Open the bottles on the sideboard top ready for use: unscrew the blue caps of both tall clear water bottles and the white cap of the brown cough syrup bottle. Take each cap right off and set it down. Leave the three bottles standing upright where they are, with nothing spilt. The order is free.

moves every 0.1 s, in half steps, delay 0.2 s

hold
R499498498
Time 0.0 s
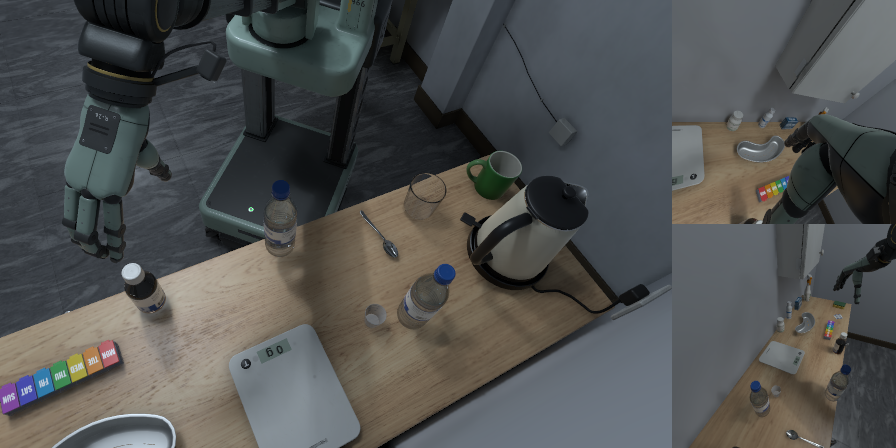C559 R456615318500600500470500405096t515488623i521606624m504606625r487607622e464576367

hold
Re500500500
R498498501
Re500502500
Re500500500
Re500502500
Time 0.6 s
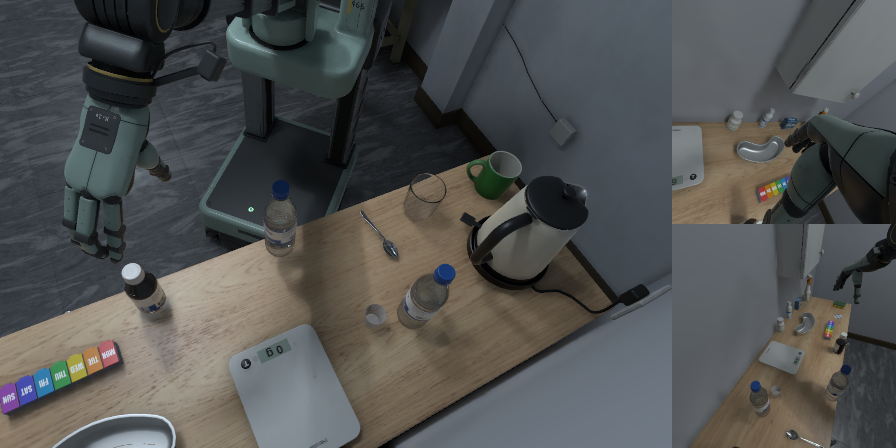C559 R456615318500600500470500405096t515488623i521606624m504606625r487607622e464576367

Re499504498
Re499504498
R499496498e500502497
Re500502497
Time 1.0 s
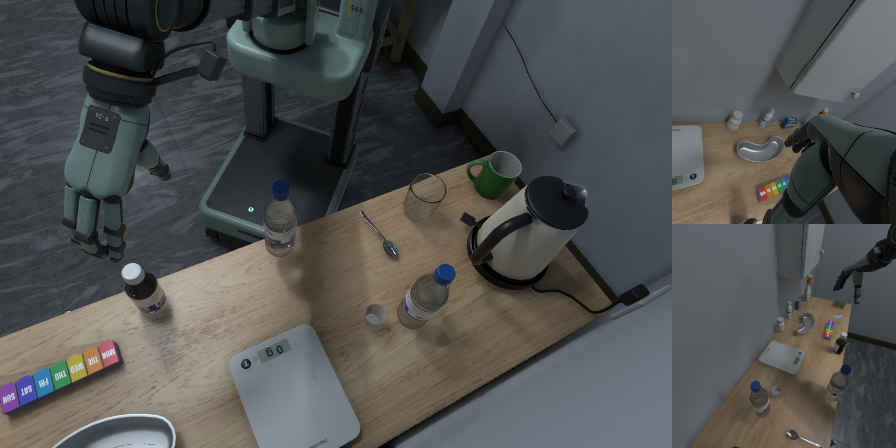C559 R456615318500600500470500405096t515488623i521606624m504606625r487607622e464576367

Re500504497
Re500504497
Re499504498
Re500504497
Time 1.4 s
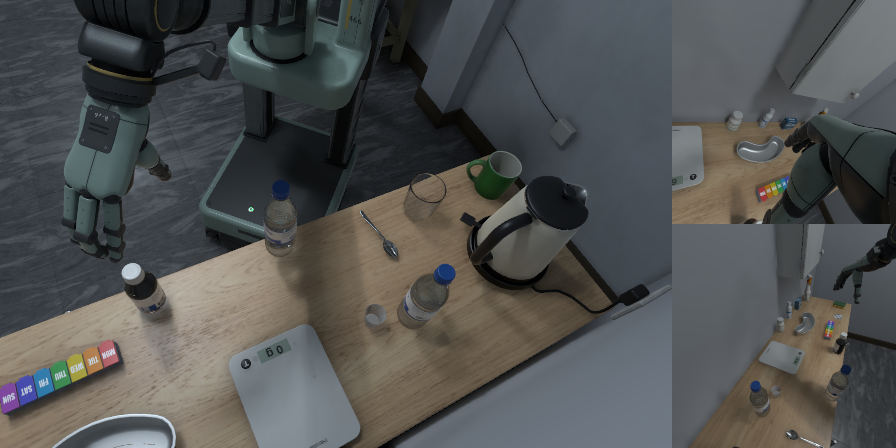C559 R456615318500600500470500405096t515488623i521606624m504606625r487607622e464577366

Re499504498
Re499504498
Re500506497
R498500501e499506498
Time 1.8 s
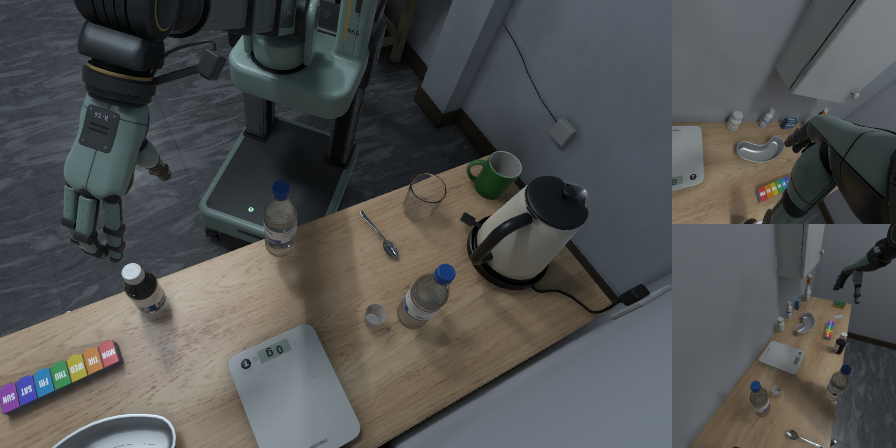C559 R456615318500600500470500405096t515488623i521606624m504606625r487607622e464578366

Re499506498
Re500506497
Re499506496
R499500498e500504497
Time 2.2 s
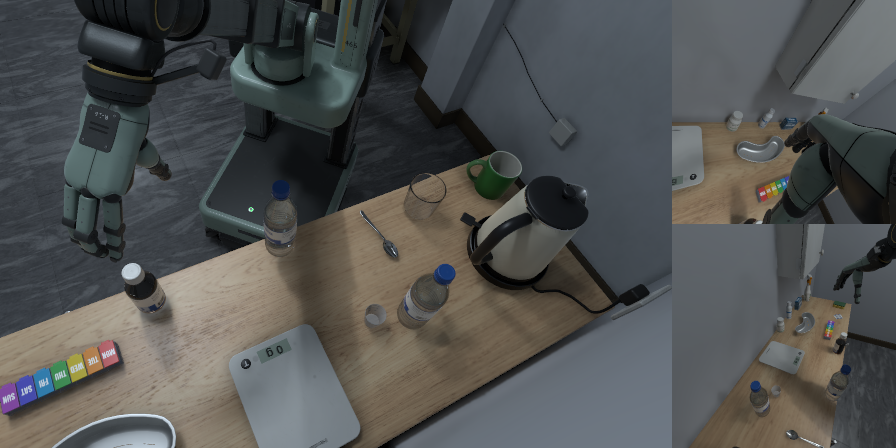C559 R456615318500600500470500405096t515488623i521606624m504606625r487607622e464578365

hold
Re499504498
hold
hold
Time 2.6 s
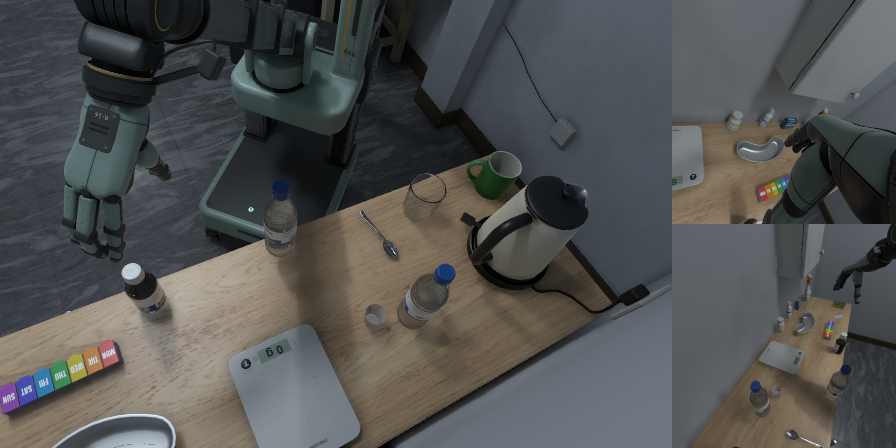C559 R456615318500600500470500405096t515488623i521606624m504606625r487607622e464579365

hold
hold
R488518504493514501500
R476540509484530505500
R460580511472546510500
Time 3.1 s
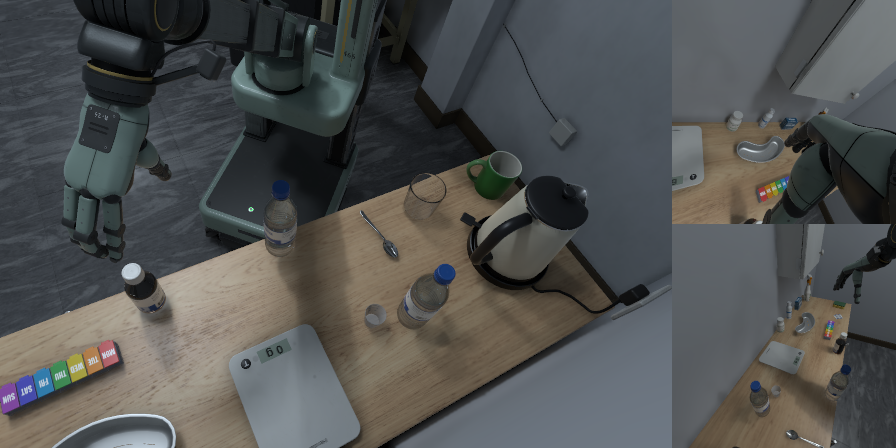C559 R456615318500600500470500405096t515488623i521606624m504606625r487607622e464579365

R448612508466552515500
R440634505464554519500
R433642500465552523500
R429642495467552526500
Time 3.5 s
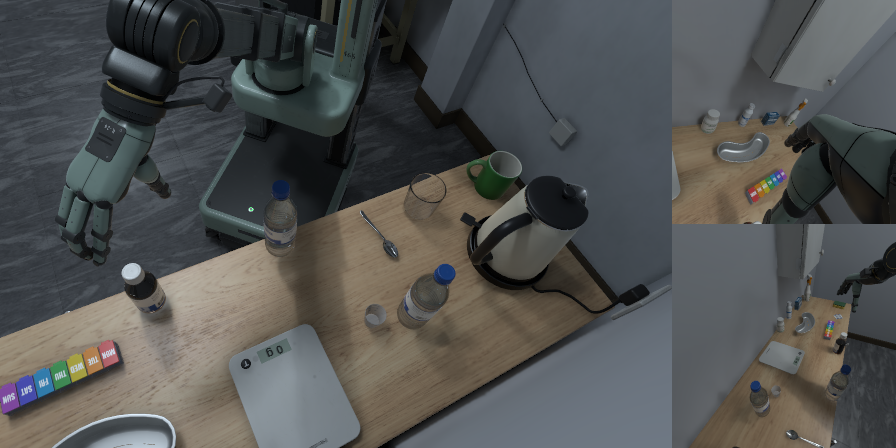C559 R450626318494599488450486415096t515488623i521606624m504606625r487607622e466594370

R427636492470550527500
R437620492476546524500
R448598493482540519500
R468560495490526513500
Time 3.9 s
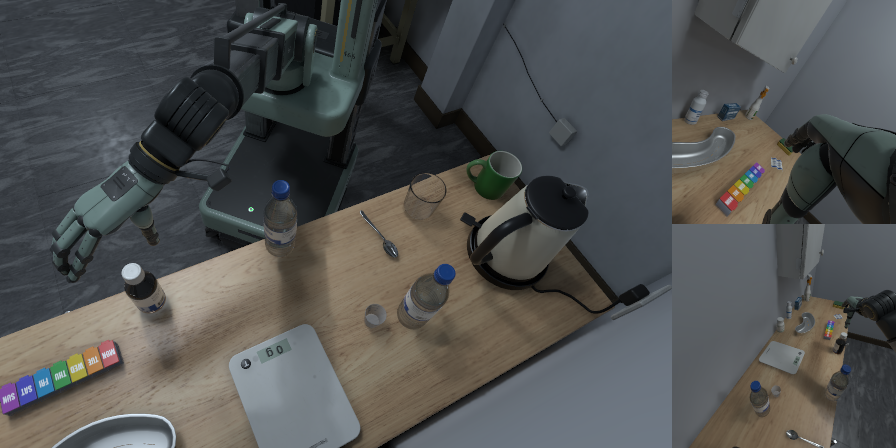C559 R438650318475593474430464438096t515488623i521606624m504606625r487607622e470623373

R483530498
hold
R497502500500502500500
hold
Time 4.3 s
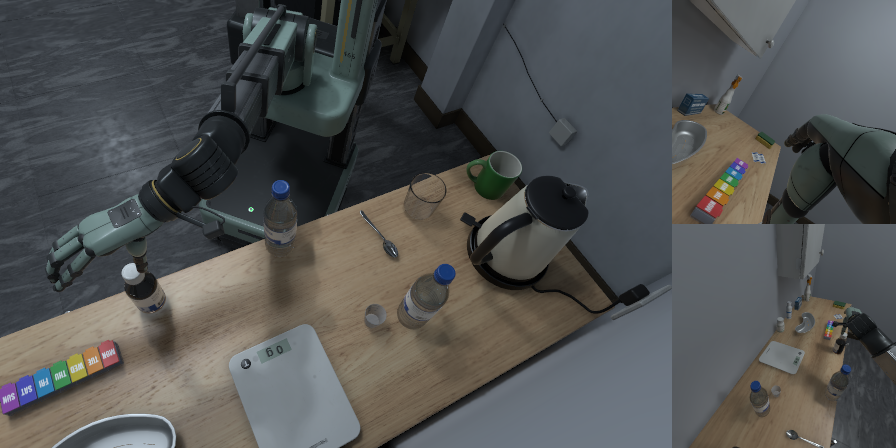C559 R430662317462588472424453455096t515488623i521606624m504606625r487607622e471639370

hold
hold
Rt517509502i501507497m500503500r500501500
Rt548539497i502520490m500516497r499508497
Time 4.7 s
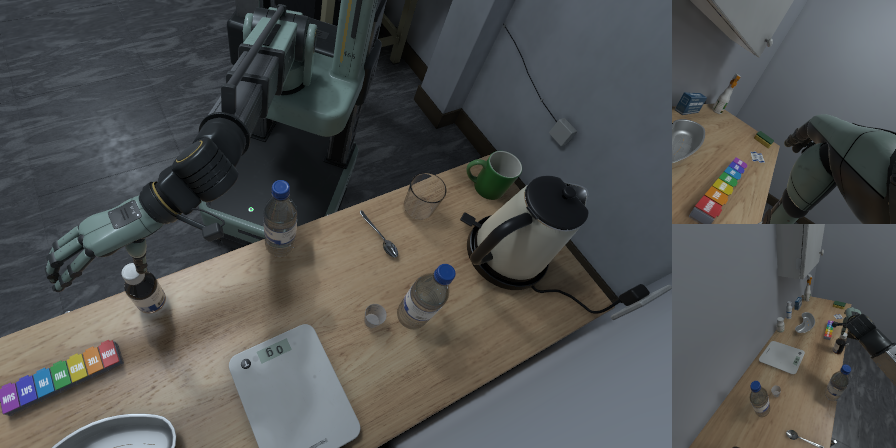C559 R430662317462588472424453455096t515488623i521606624m504606625r487607622e471639370

Rt560569479i504529482m500529491r498521491
Rt539589459i505531476m500538481r496526486
Rt497583454m500530481r496527481
Rt479554468m500516488
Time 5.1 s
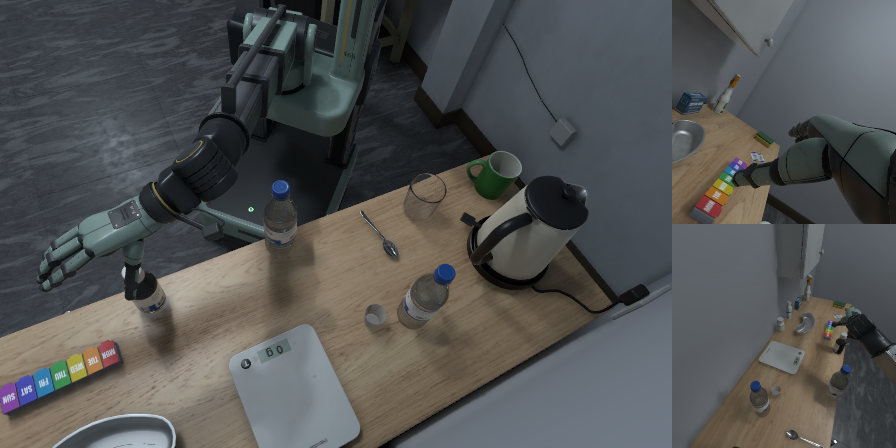C559 R430662317462588472424453455079t571535615i524628612m504628620r486621616e471639370

Rt484522487i501503496m501505495r499506495
Rt492505498i500494504m501497502r500499501
Rt502498501i498473512m501479512r501488509
Rt501497503i497453507m500454514r502467513
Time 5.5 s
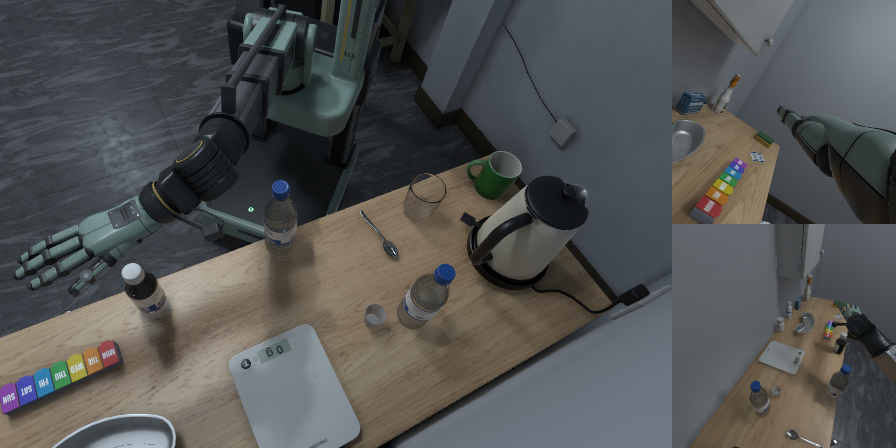C559 R430662317462588472424453455028t560602575i526639602m504651605r483641601e471639370

Rt503496504i497450496m500443504r503450506
Rt504496502m500457494r503452496
Rm500478492r502472493
Rt502498501i500497497
